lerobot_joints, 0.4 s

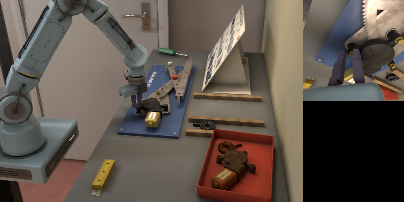R joints -31 30 4 116 -14 40 66, 433 256 54, 0 0 -100, 62 78 0, 16. Torso joints 571. Base. Camera 769 -1007 727, -19 87 -46, 98 20 -4
{"j1.pos": -31.1, "j2.pos": 30.1, "j3.pos": 4.3, "j4.pos": 115.6, "j5.pos": -13.8, "j6.pos": 39.8, "j7.pos": 65.9, "grip.pos": 22, "t1.pos": 571.4, "forward.pos": 0.0, "left.pos": 0.0, "turn_left.pos": 0.0}

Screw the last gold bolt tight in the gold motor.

{"j1.pos": -24.5, "j2.pos": 30.4, "j3.pos": 13.1, "j4.pos": 116.1, "j5.pos": -21.5, "j6.pos": 40.1, "j7.pos": 44.8, "grip.pos": 27, "t1.pos": 571.8, "forward.pos": 0.0, "left.pos": 0.0, "turn_left.pos": 0.0}
